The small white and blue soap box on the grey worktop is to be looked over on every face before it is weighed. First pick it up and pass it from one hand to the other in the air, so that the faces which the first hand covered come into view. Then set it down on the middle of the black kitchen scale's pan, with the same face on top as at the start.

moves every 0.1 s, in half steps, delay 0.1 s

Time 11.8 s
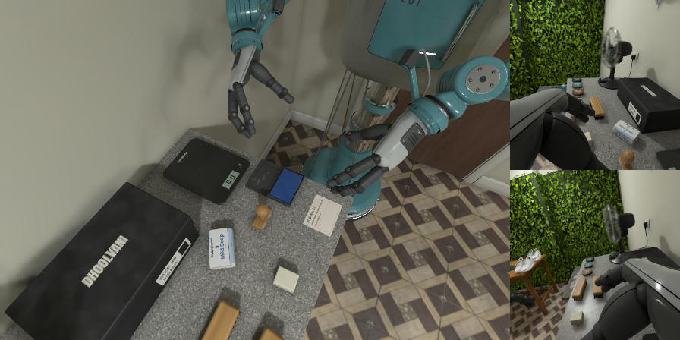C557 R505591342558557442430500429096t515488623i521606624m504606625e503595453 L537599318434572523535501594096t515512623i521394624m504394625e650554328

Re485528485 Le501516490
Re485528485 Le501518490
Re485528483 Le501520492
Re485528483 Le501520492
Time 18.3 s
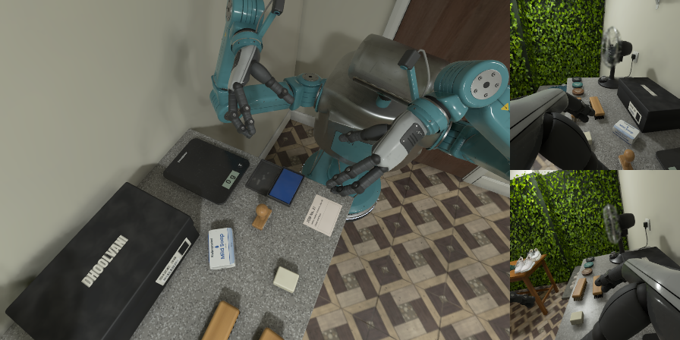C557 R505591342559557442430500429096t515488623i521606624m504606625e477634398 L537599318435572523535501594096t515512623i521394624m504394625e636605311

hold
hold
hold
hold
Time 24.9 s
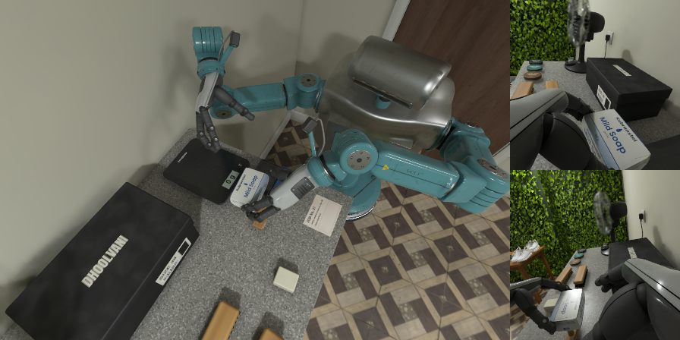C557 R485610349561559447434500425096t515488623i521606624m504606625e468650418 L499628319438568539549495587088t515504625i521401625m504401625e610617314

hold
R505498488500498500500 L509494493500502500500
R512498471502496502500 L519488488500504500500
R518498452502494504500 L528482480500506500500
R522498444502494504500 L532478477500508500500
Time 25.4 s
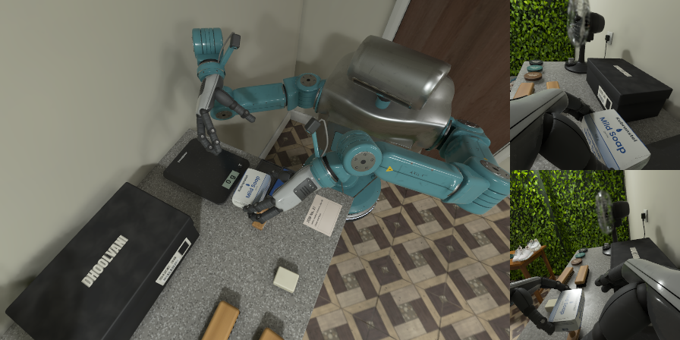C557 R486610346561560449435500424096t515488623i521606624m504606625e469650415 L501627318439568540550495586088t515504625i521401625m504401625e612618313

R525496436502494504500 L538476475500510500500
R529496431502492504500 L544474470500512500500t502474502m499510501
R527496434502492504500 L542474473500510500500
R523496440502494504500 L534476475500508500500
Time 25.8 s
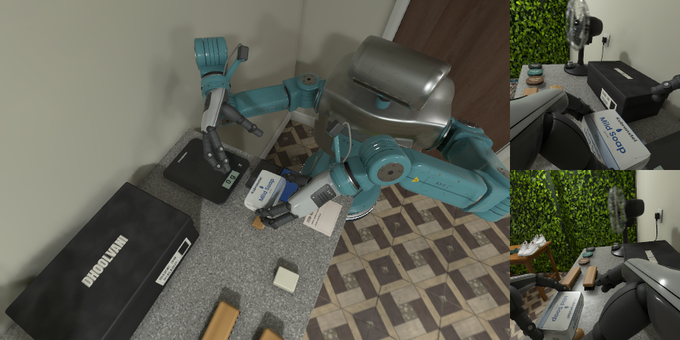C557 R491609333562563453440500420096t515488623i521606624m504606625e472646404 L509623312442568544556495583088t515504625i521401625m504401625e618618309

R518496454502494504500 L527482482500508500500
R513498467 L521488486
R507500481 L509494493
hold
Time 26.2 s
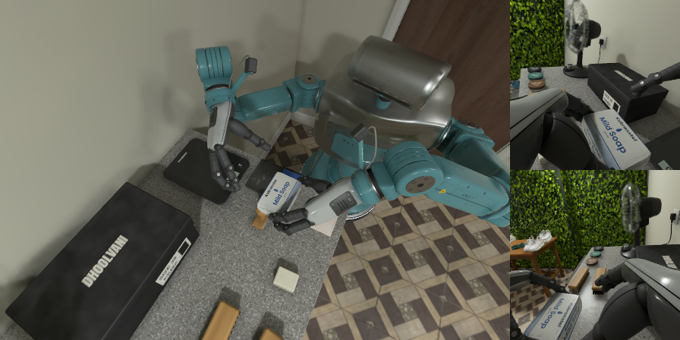C557 R495609323562566458443500418096t515488623i521606624m504606625e476643396 L515619308444568547560495580088t516504625i521401625m503401626e622619307

L500500500
hold
hold
Le502492502
hold
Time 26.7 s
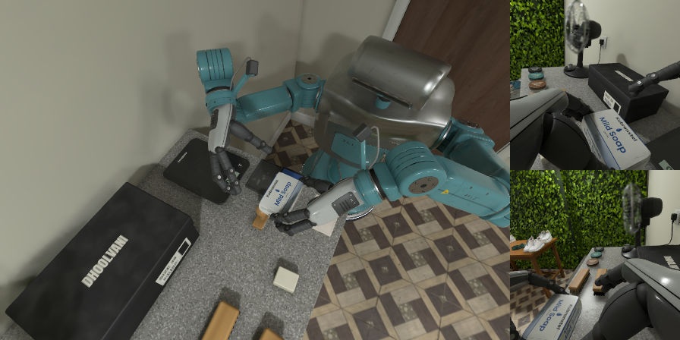C557 R496609322562565457443500418096t515488623i521606624m504606625e476643396 L515618308444568547560495580088t516504625i521401625m503401626e623619307

R500500500 L500500500t500474502i500521502m501510500
Re500498506 Le502496502
R500502498e501496510 Le502492504
Re501494512 L502498502500502500500e502490504
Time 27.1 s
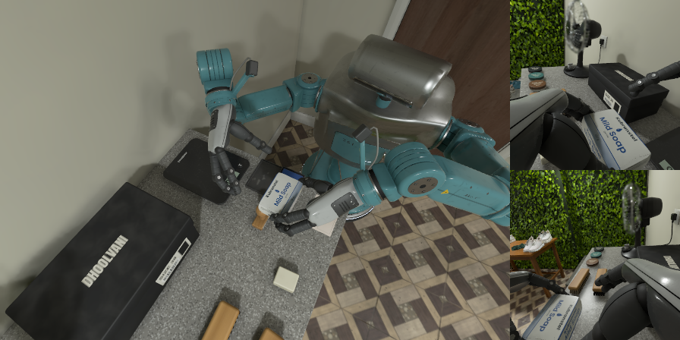C557 R495609321562565457443500418096t515488623i521606624m504606625e476643397 L515619308444568547560495580088t516504625i521401625m504401626e623618307

Re503496510 Le502492504
Re503496512 Le504490504
Re503494514 Le504488506
R500502502e503492516 L500500500e504486506
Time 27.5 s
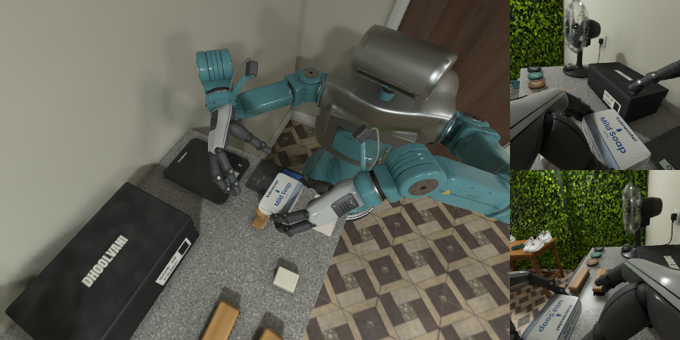C557 R495609322562565457443500418096t515488623i521606624m504606625e476641399 L515619308444568547561495579088t515504625i521401625m504401626e624616308

Re503492516 Le504486506
Re505490518 Le505484508
Re505488518 L500502500e507482507
R500500500e506486520 Le507482509
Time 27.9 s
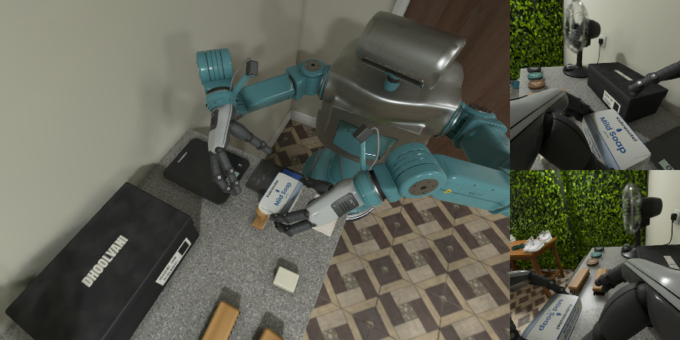C557 R495609322562565457443500418096t515488623i521606624m504606625e477640403 L515619308444568547561495579088t515504625i521401625m504401626e625613309

Re508486521 Le505482510
Re508484521 Le505480510
Re508484521 Le505480510
Re510484521 Le505482510
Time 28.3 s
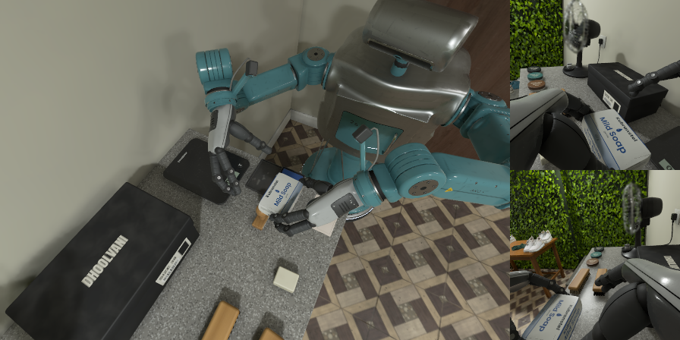C557 R496609322562565457443500418096t515488623i521606624m504606625e479636407 L515619308444568547561495579088t515504625i521401625m504401626e627608311

Re510482523 Le505480512
Re510480521 Le503478512
Re510482521 Le503480512
Re510482519 Le503480512
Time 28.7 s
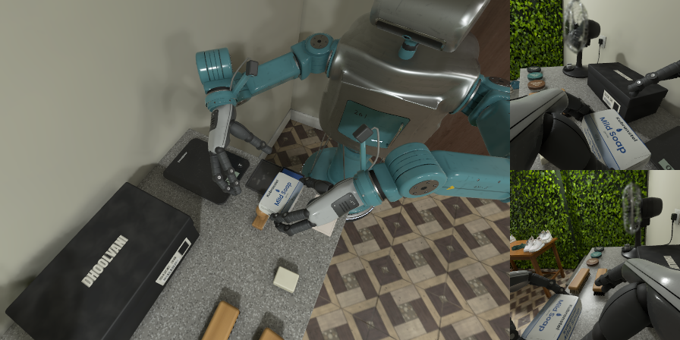C557 R496609322562565457443500418096t515488623i521606624m504606625e481633412 L515619308444568547561495579088t515504625i521401625m504401626e628604314

Re510482519 Le501482512
Re512480519 Le501482512
Re512478519 Le501480514
Re512478519 Le501478514
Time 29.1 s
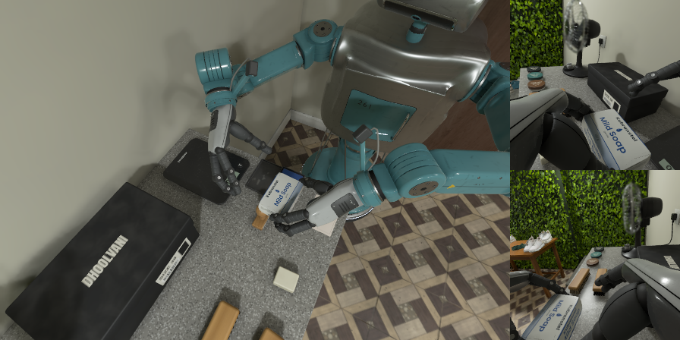C557 R495609322562565457443500418096t515488623i521606624m504606625e483629416 L515619308444568547561495579088t515504625i521401625m504401626e628600316

Re511478517 Le501480514
Re511478517 L500500500e499480514
Re511476517 Le499480514
R500500502e511476517 Le499482514
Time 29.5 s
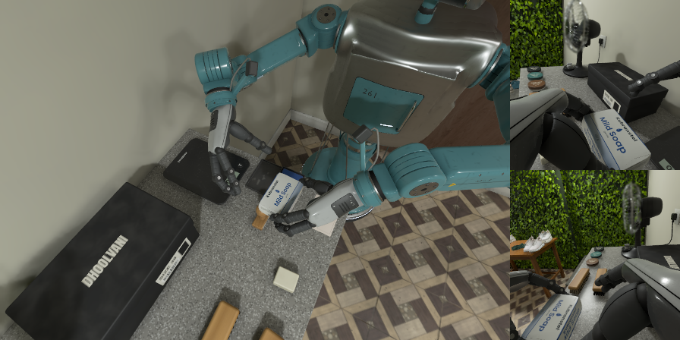C557 R495609322562565457443500418096t515488623i521606624m504606625e485624420 L515619308444568547561495579088t515504625i521401625m504401626e628596319

Re513476515 Le499482516
Re513474515 Le497480516
Re513474513 Le497480516
R500500500e513474513 Le497482516
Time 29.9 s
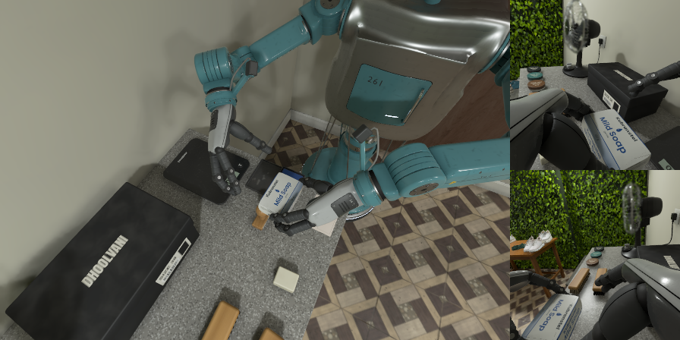C557 R495609322562565457443500418096t515488623i521606624m504606625e488618423 L515619308444568548561495579088t515504625i521401625m504401626e628592323

Re513474511 Le495482516
Re513474511 L500498500e495482518
Re513474511 Le495482518
Re513472511 Le493480519
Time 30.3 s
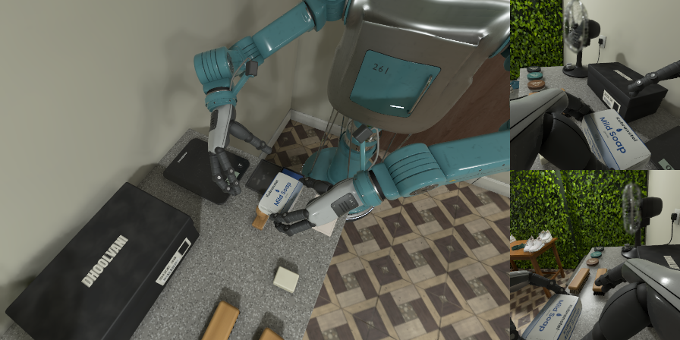C557 R495609322562565457443500418096t515488623i521606624m504606625e491613426 L515619308444568547561495579088t515504625i521401625m504401626e627588326

Re513472511 Le493480519
R502498500e513474509 L500498500500498500500e493482519
Re511478507 Le493486517
Re508482505 Le493488515
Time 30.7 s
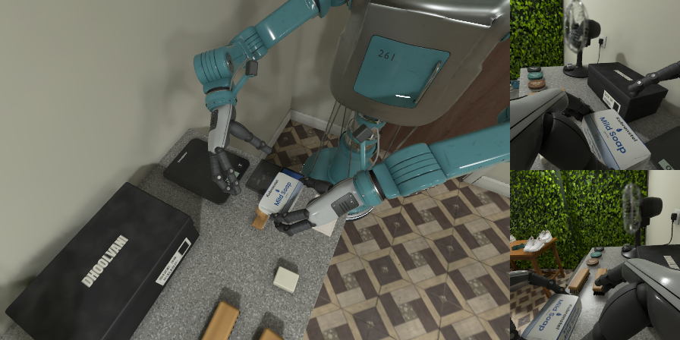C557 R496609322562565457443500418096t515488623i521606624m504606625e494607428 L515619308444568547561495579088t515504625i521401625m504401626e625584331

Re508484503 Le493490513
Re506484504 Le495490512
R500498502e506486504 Le495490510
Re504488502 L502498500
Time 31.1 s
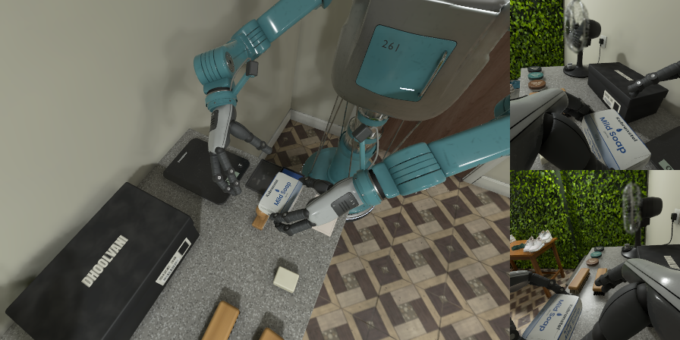C557 R496609322562565457443500418096t515488623i521606624m504606625e495604429 L515619308444568547561495579088t515504625i521401625m504401626e624582334

R500498500
Re504492500 Le494494506
R500498500
Lt500475502m500510500
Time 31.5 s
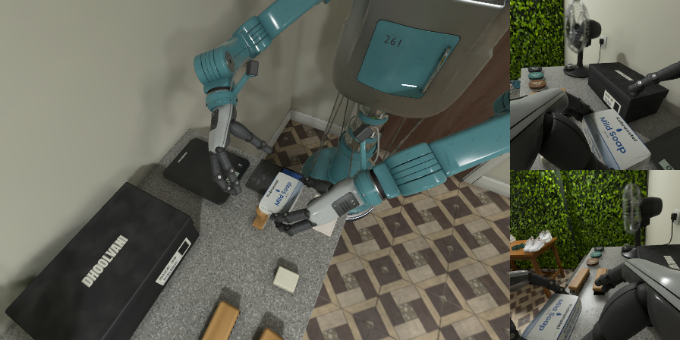C557 R496609322562565457443500418096t515488623i521606624m504606625e496602430 L516619308444568547561495579088t515504625i521401625m504401626e623581335

hold
hold
hold
hold
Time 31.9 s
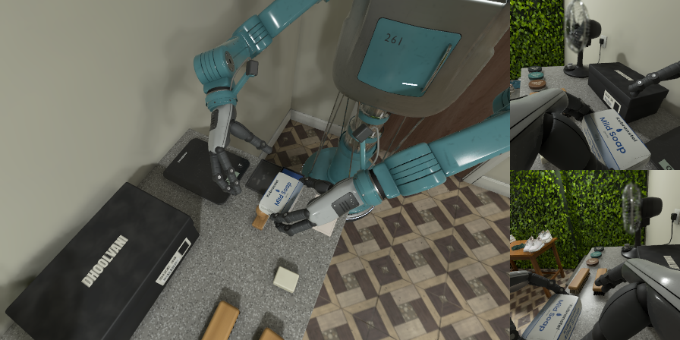C557 R496609322562565457443500418096t515488623i521606624m504606625e497601430 L515619308444568547560495579088t515504625i521401625m504401626e623580335

hold
R509510489500496500500
R520520478500494500500
R530530472500494500500
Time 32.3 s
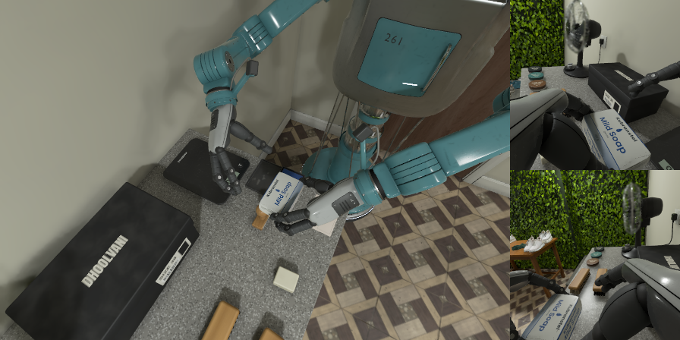C557 R496610321563565458444500417096t515488623i521606624m504606625e497602429 L515618308444568547560495579088t515504625i521401625m504401626e623580335

R534532471500494502500
R532528475
R527522482t500502501i500498501m500497500
R521518486t500505501i500495501m500495500
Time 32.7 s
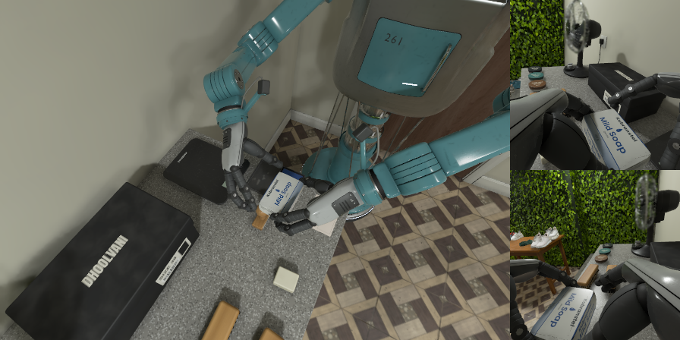C557 R503616315564566460448500415096t515488623i521606624m504606625e501604424 L515618308444568547560495579088t515504625i521401625m504401626e623580335

R515512491t500504501m500495500
R510506495i500494501m500495500
Ri500495500m500495500
R502502498i500499500m500495500 L498498502
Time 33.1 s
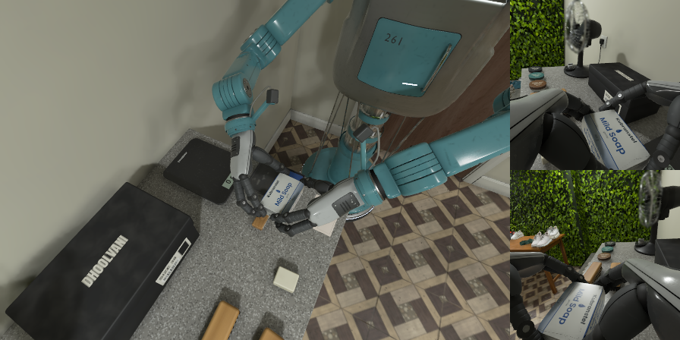C557 R506619313564566460447500415095t515491624i521600625m504601625e502605423 L516619308444568547560495580088t514504625i521401625m504401626e623580335

Ri500501500m500495500
Rm500499500 Lt504475502i500522502m500511500
Rt501511502i500494501m500498500
hold
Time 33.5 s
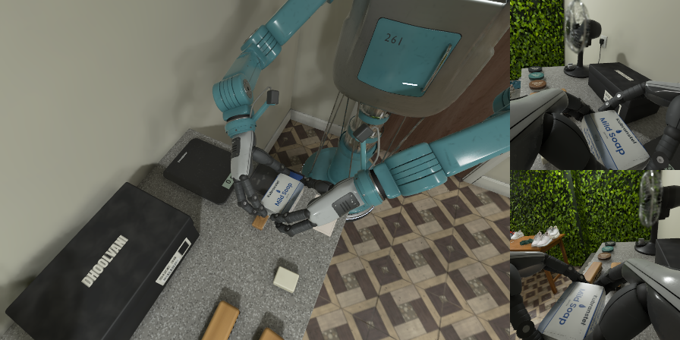C557 R506619313564566460448500415094t514490623i521600625m504597625e503605422 L516619308444568547561495579088t513504625i521401625m504401626e623580335

hold
Rt501508502m500497500 Lt502481502i500516502m500508500
Rt501509502i500495501m500496500 Lt501494501i500505501m500503500
Rt501510502i500494501 Lt500501500i500499500m500499500
Lt500501500i500499500m500499500
Rt501513502i500492501m500495500 Lt500501500i500498500m500498500
Lt501501500i500498500m500498500
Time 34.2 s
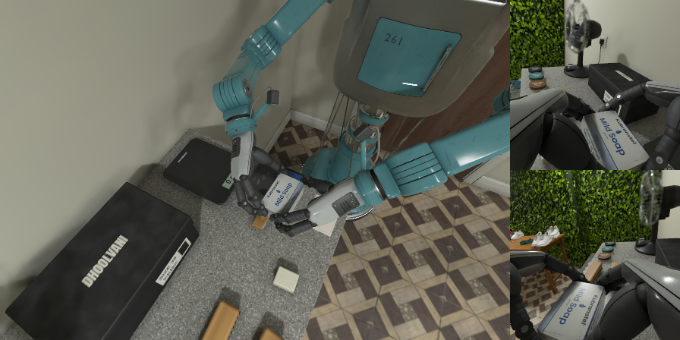C557 R506619313564566461448500415089t514493624i521597626m504597625e503605422 L516618308444568547560495579093t513507624i521399625m504400625e623580335

Rt501514502i499491501m500494500 Lt501501500i500498500m500497500
Rt501515502i499490501 Lt501501500
Rt501516503i499489502
hold
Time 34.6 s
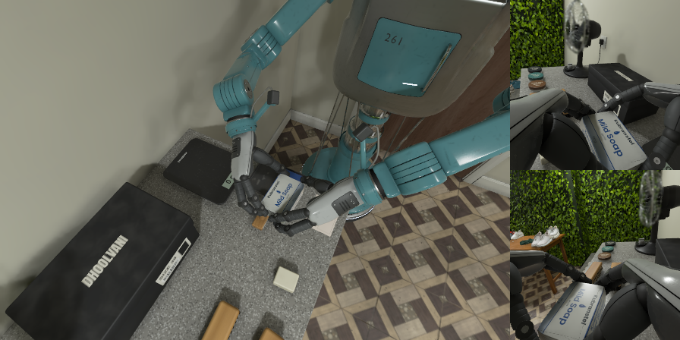C557 R507619313564566460448500415088t514494624i521597625m504597625e503605422 L515618308444568547561495579096t514509624i521395625m504397625e623580335

Rt501518503i500488502m500492501 L502500498m500499500
Rt501520502i500487501m500492500 L511492493t500502499i500499499m500498500
R496498502 L523482486t501503499
R481498514t501522503i499485501m501491500 L536470475m501498500
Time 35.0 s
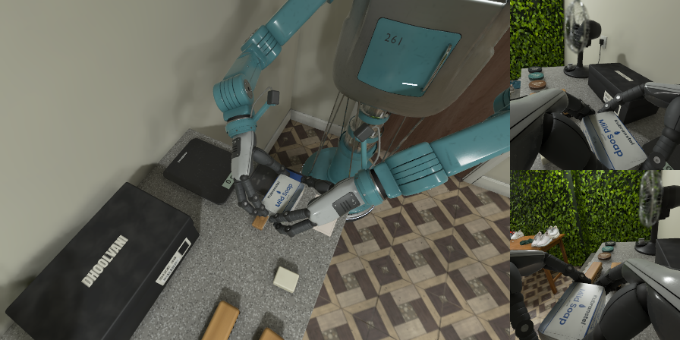C557 R506619313564566460447500415088t514494624i521597626m504597625e503605422 L516618308444568547561495579096t514509624i521396625m504396625e624580335

R464500527500504500500 L546462468i500499500
R455506538500516498500t501523503i499483502m501490500 L551456464
R455510542500528498500 L551454464
R463512541500534500500t501526502i500482502m500489500 L544462470
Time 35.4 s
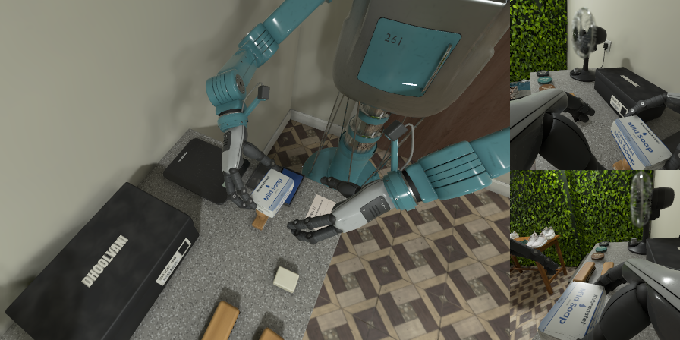C557 R500619318562566457443500418088t514495625i521597625m504597625e500606428 L525610301444568547560495580096t515512623i521394624m504394625e633577330

R469512539500536500500t501527502i500481501 L532472479
R471514538500536500500 L517486491
R471512538500536500500
R473512536500536500500e505516540
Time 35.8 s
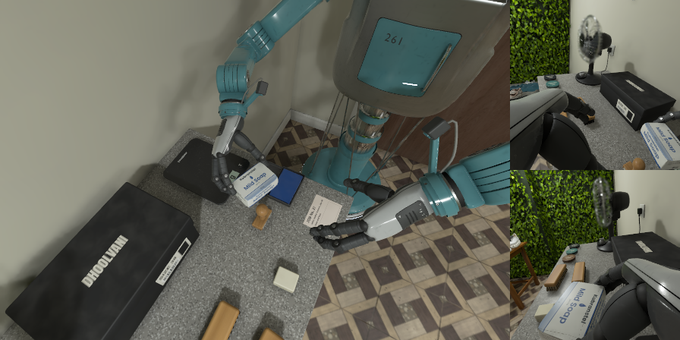C557 R492622326549566442424500435086t515496625i521597625m504598625e499610439 L532604297444568547560495580096t515512623i521394624m504394625e639574327

R473512536500536500500
R473512536500536500500
R473514534500536500500
R473512534500536500500 L500500498
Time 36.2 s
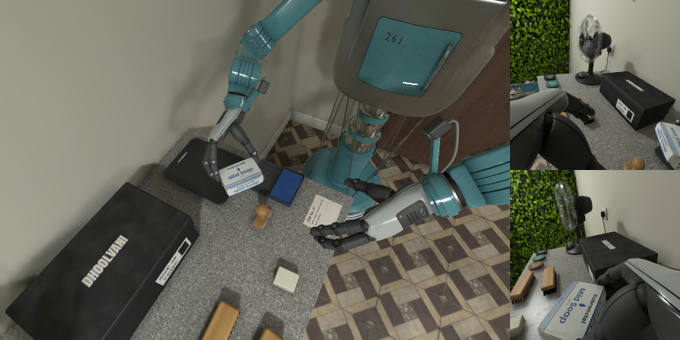C557 R485625334531566431409500458086t515496625i521597625m504598625e501615447 L532604297444568547561495579096t515512623i521394624m504394625e639574327

R473512534500536500500
R471512534500536500500
R473514534500536500500
R473512534500536500500t500525502i499480502m501488500
